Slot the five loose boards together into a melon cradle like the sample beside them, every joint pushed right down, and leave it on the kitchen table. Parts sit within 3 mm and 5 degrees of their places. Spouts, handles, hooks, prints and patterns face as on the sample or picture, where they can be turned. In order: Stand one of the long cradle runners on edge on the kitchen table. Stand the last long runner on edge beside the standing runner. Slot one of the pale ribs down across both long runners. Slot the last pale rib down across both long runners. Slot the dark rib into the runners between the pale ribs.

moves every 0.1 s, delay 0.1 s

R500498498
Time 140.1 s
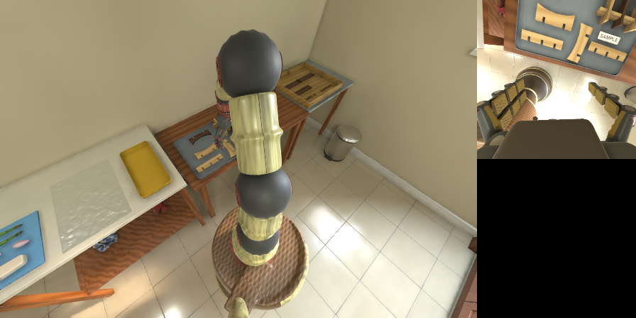C556 R485675396500600499556500583132e503538318

B500498500
B499492500
B498485500
B497477500
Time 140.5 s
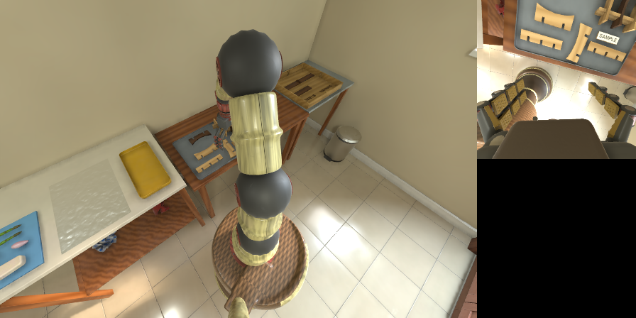C556 R486675397500600499556500583132e503538318

B496470500
B495463500
B494458500
B494453500
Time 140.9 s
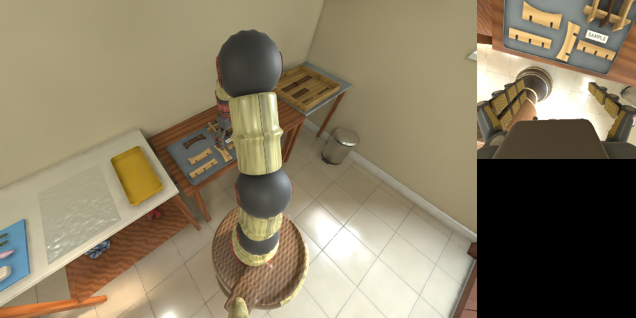C556 R486675397500600499557500583132e503538318

B493449500
B493447500
B493445500
B493444500
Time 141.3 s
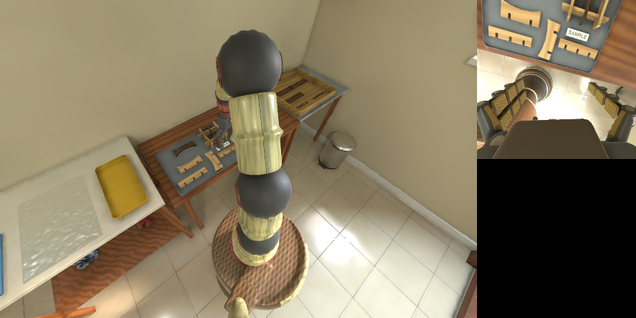C556 R485675396500600499556501583132e501538315

B493444500
B493446500
B493448500
R500498498 B493452500
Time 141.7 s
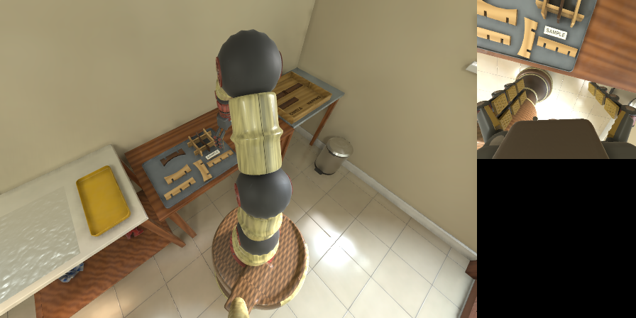C556 R485676396500600499557501582132e500538315

B494456500
B495462500
B496468500
B497475500
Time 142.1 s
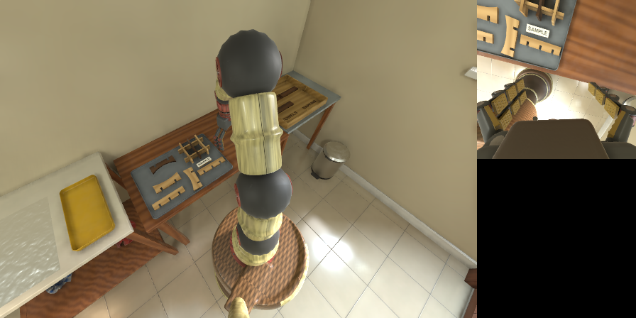C556 R485676396500600499556501583132e501538315

B498482500
B498490500
hold
hold
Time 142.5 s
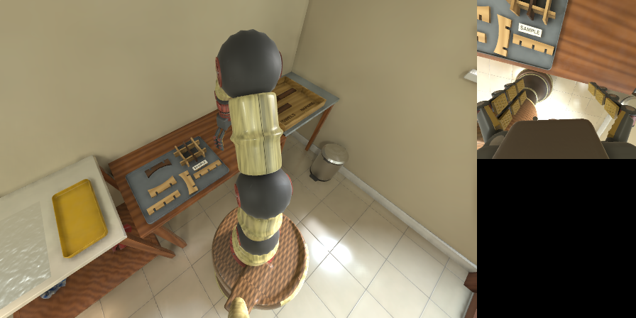C556 R485676396500600499556501583132e502538316

hold
hold
hold
hold
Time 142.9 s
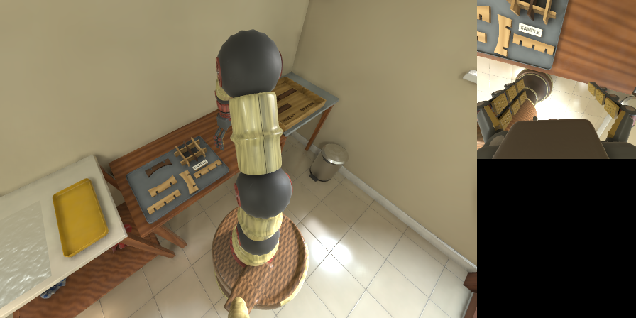C556 R485676396500600499556501583132e503538318

hold
hold
R494501495500503500460
R487504490500508500460
